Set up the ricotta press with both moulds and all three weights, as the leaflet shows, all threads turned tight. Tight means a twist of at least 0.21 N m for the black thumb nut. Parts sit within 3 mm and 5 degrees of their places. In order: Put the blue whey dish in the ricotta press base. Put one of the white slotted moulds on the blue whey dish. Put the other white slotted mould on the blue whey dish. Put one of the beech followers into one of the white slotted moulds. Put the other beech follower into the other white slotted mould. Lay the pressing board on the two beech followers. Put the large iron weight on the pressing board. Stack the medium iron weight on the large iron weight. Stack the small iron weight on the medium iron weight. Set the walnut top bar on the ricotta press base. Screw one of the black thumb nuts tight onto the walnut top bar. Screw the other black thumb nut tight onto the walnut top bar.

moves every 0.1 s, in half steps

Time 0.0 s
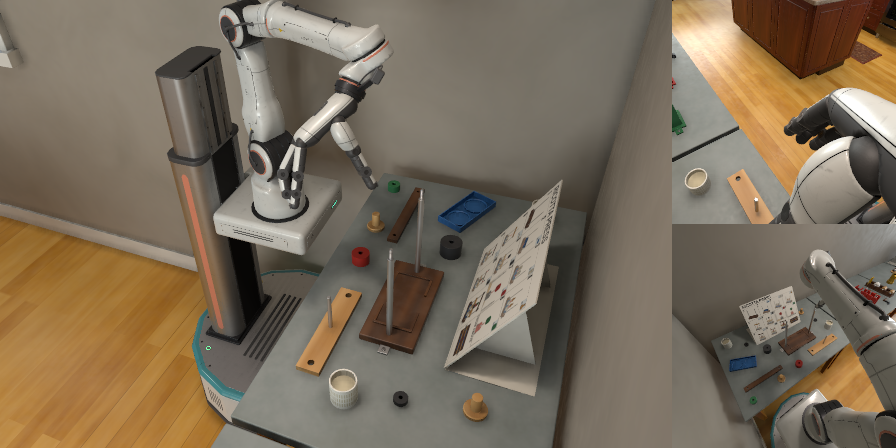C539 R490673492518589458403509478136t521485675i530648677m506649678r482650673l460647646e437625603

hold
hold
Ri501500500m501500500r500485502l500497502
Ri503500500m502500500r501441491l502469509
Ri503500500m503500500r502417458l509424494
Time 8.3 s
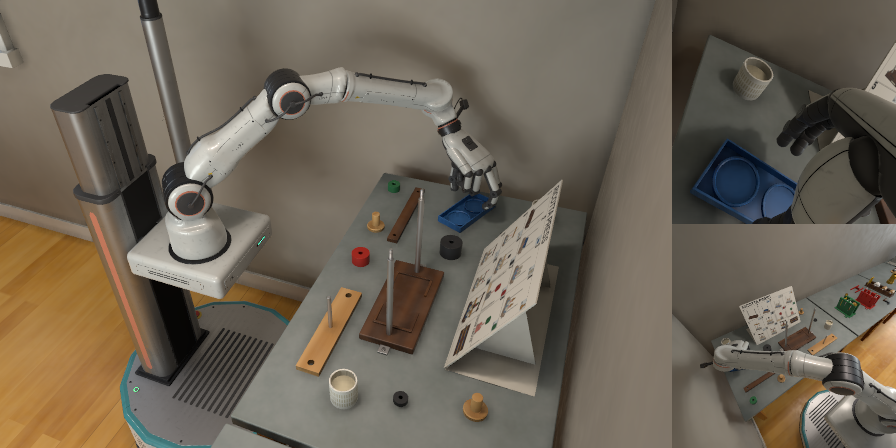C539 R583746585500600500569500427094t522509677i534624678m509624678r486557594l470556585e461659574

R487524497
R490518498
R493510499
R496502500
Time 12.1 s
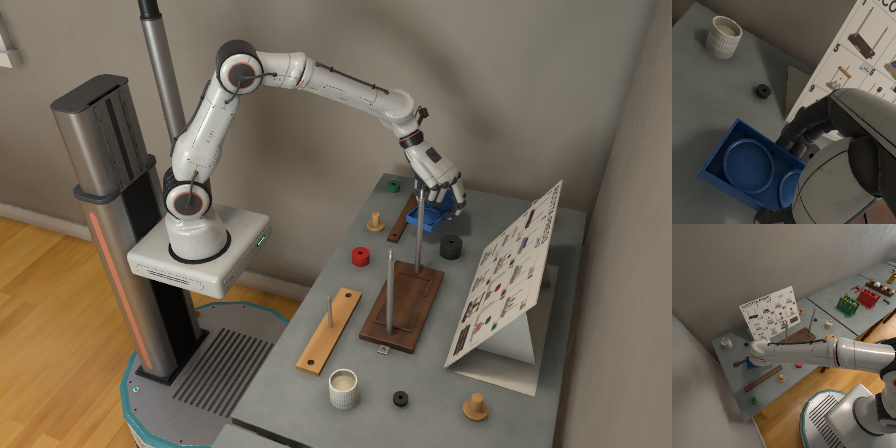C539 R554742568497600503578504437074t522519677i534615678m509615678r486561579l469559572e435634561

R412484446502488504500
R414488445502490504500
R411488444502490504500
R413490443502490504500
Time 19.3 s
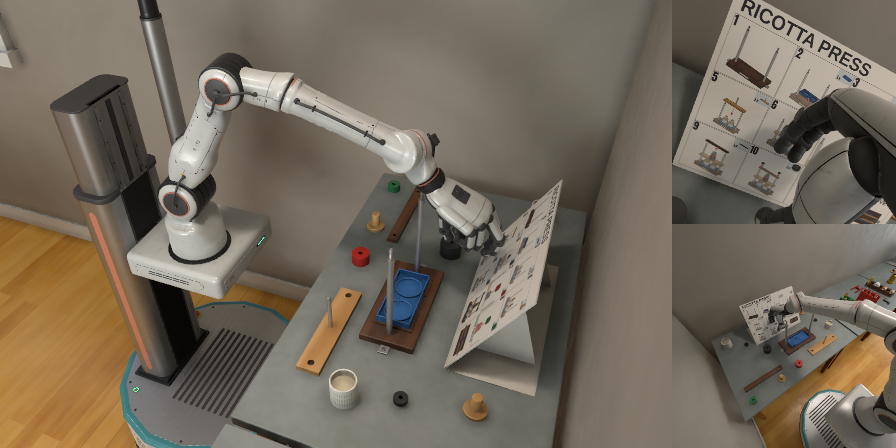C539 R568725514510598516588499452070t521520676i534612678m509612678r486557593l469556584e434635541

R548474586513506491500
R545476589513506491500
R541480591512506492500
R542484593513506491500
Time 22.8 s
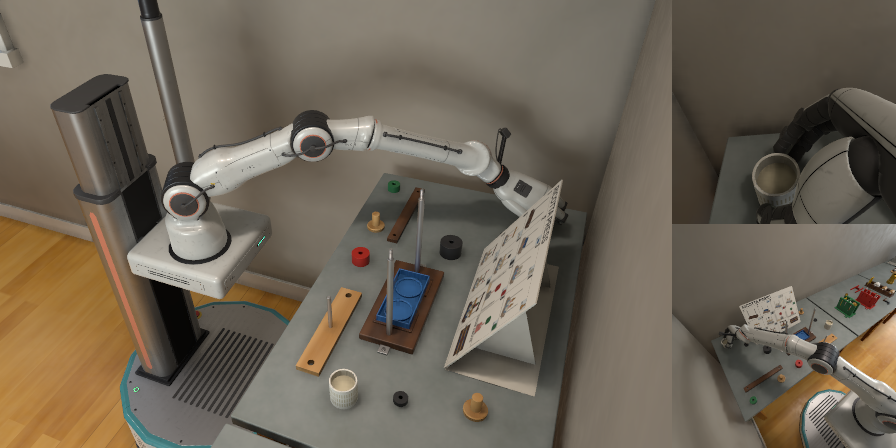C539 R630751572540580544573501432063t521525676i534609678m509610678r486557593l470555584e476679557

Rr500500501
Rt500498500i500501500
Rt500502500i500495499m500497500
Rt500508500i500489499m500491500
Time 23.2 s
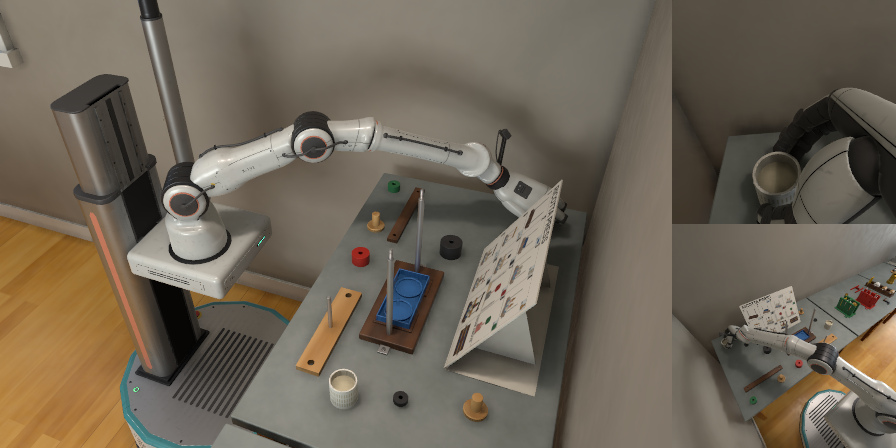C539 R630751572541580544573501432059t521526676i534606678m509607678r486557594l469556585e476680557

Rt500512500i500487500m500488500
Rt500511500i500498500m500489500
Rt500504499i499499499m500501499r500500499l501500499
Rt501510498i499497498m500499498r500500496l501500496
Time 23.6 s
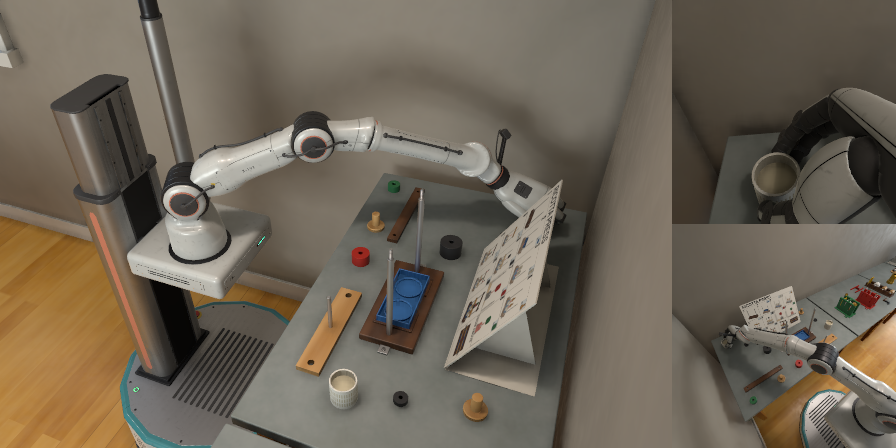C539 R630751572540580544573501432052t521529677i534603678m509602678r486557593l470556584e476680557

Rt501514497i499493499m500496498
Ri499492499r500500496l501501496
Rt501514497i499490498m500492498r500500496l501501496
Rt501515497i499490498r500501496
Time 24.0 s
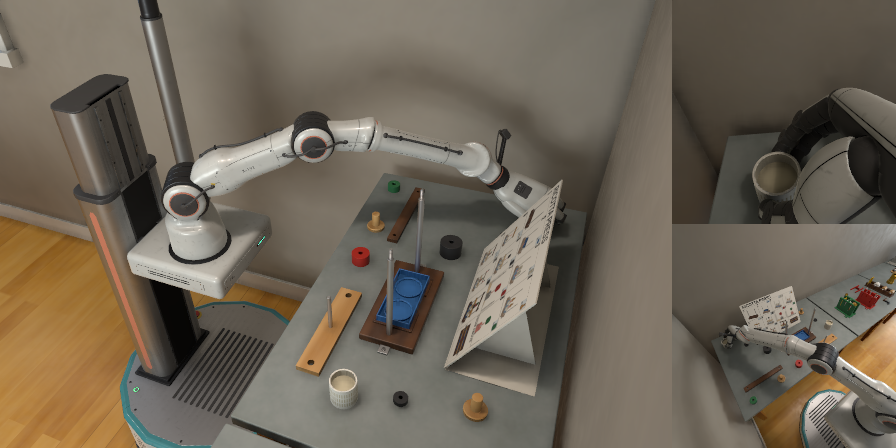C539 R630751572541580544573501432051t521530676i534602678m509602678r486557587l470557579e476680557

Rr500501496l500501497
R497494499i499491499r500501496l500501497
R497480499
R494458501r500501496l500501497
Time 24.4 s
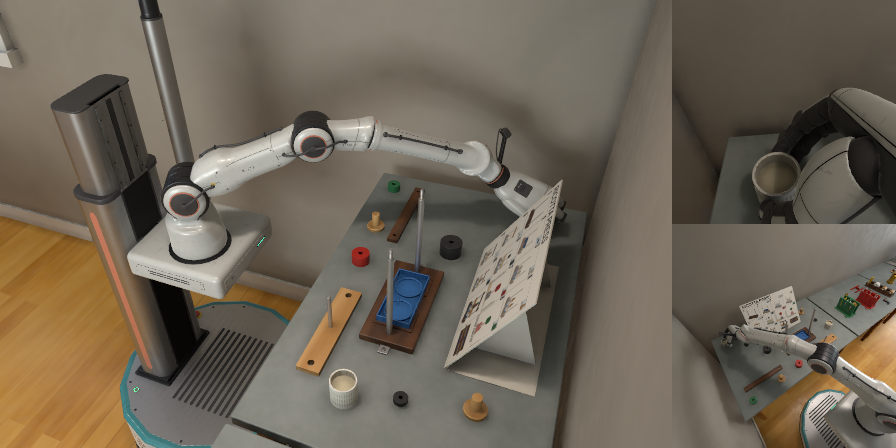C539 R630749572541580544573501432050t521530676i534602678m509602678r486558583l470558575e476679557

R477432503500498500500
R459418503
R442412496498496501500r499502499l500501499
R432420485499496503500
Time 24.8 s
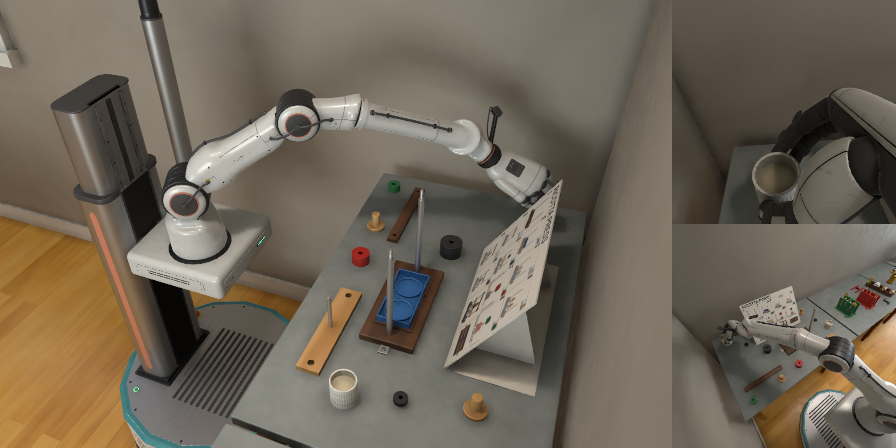C539 R621732572540580544574500433050t521530676i534602678m509602678r486559580l469559573e468664556

R427426470500496504500
R425432457r500502499
R422440447
R427450438
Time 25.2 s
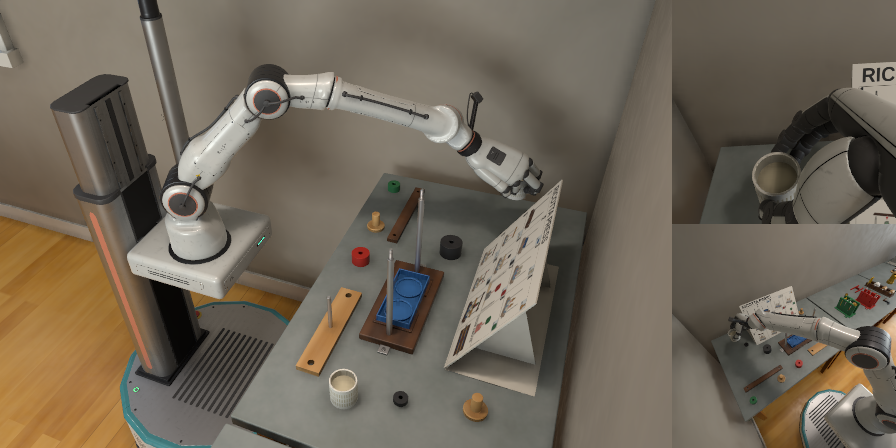C539 R607720564539581545575501434050t521530676i534602678m509602678r486561580l469560573e454647552

R430460428501500502500
R435466419500502500500
R439474414500504500500
R441480409501504502500
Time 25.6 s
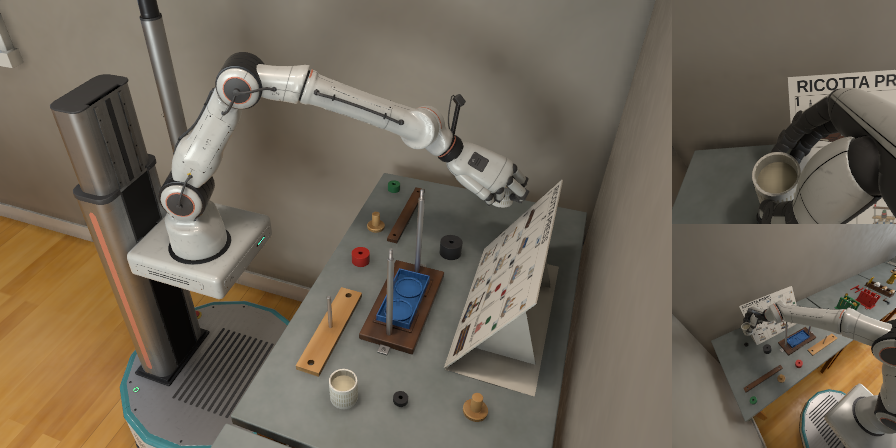C539 R592712545541580544573500432050t521530676i534602678m509602678r486561580l469560573e440637547

R442486406502506499500
R442492406502508499500
R441500409500508500500
R440508407499510498500
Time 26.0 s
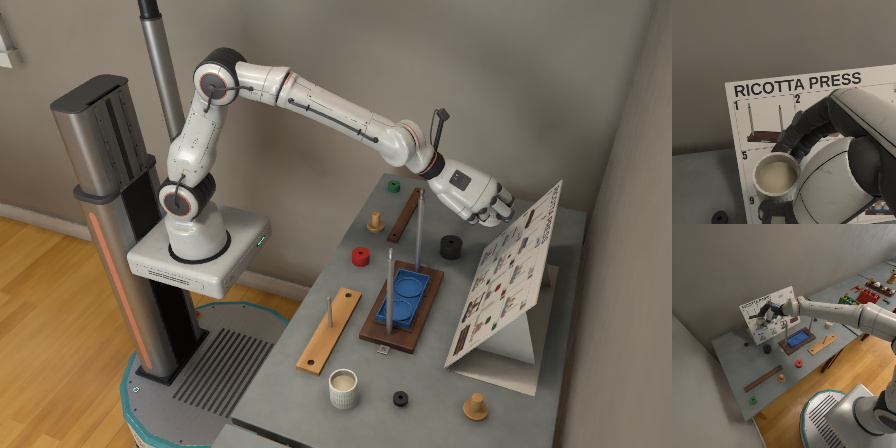C539 R579712525544579542569500428050t521530676i534602678m509602678r486561580l469560573e431632543

R436518413500512496500
R435526421500514496500
R435532429498516496500
R440532443498518496500t503515497
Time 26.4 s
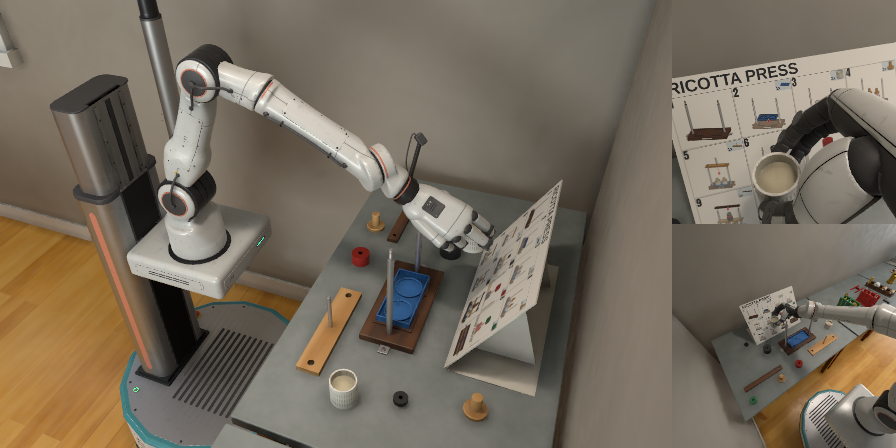C539 R568716510551577538562498421050t521530676i534602678m509602678r486561580l469560573e423630541

R439534455499520498500
R435536463497520499500
R434534471497520499500
R441530480498520501500
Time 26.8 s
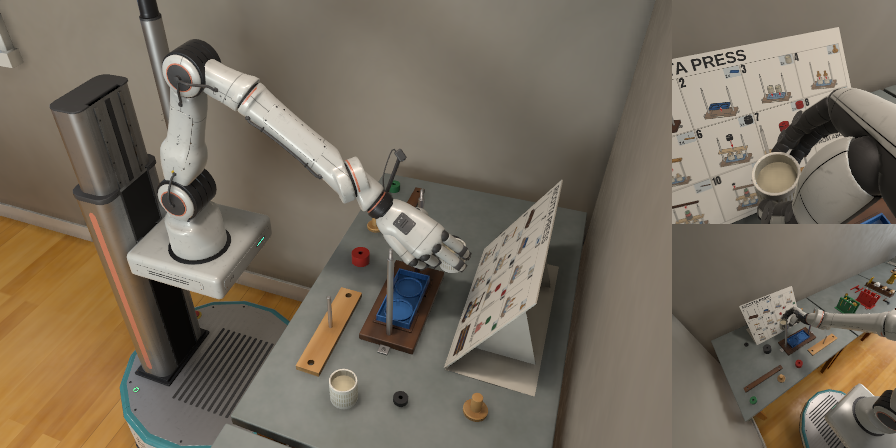C539 R554724500558577527547496412050t522529676i534602678m509601678r486561580l469560573e416627543

R451524491499516503500
R453524495500516504500
R456520497500516504500
R448524508501518506500
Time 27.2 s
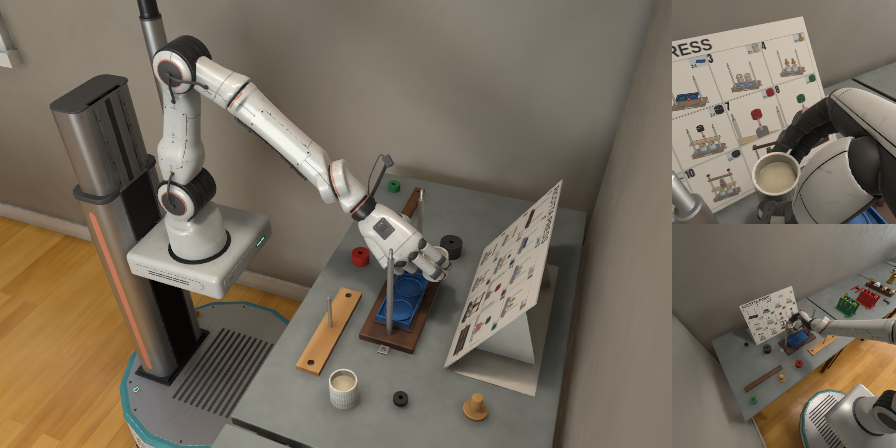C539 R545728499560577521537496407050t522529676i534602678m509601678r486561580l469560573e411626545

R435528522502522508500
R434534529504522509500
R451538527504516507500
R473534518503510505500
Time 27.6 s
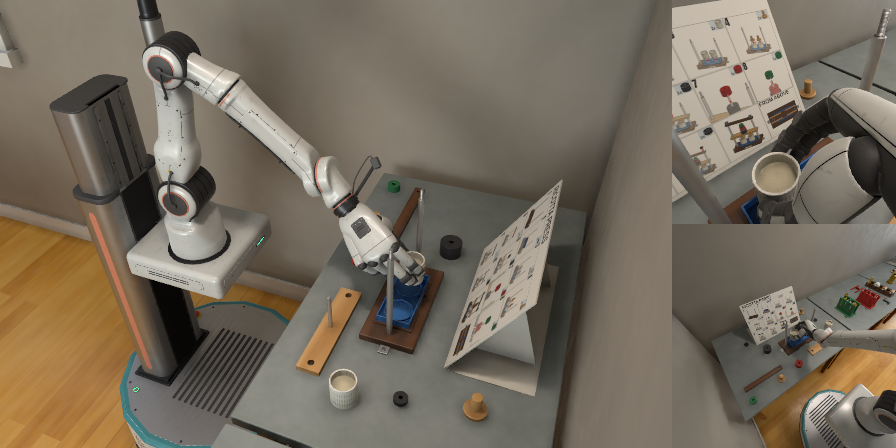C539 R532735503559580513523500403050t522529676i534602678m509601678r486561580l469560573e404625549

R491524509t501515498i499491498m499494499
R499512503
hold
hold
